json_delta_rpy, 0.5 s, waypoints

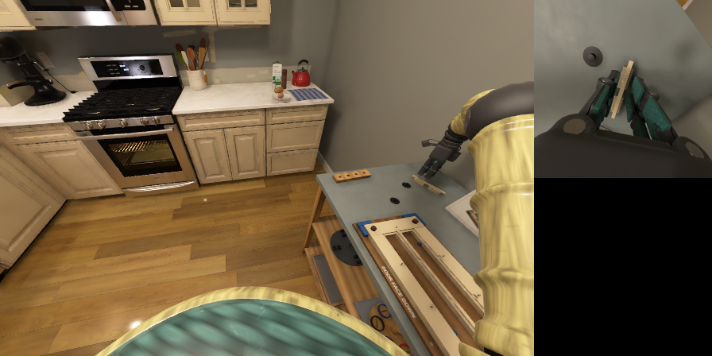R 962 -483 72, -1 0 -100, 77 -64 0, 24. Base. Camera 130 25 618, 69 23 -68, 32 -95 0

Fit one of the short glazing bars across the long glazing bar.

{"arm": {"position": {"x": 5.7, "y": -0.4, "z": -12.4}, "rotation": {"roll": 0.2, "pitch": -0.4, "yaw": 0.0}}}
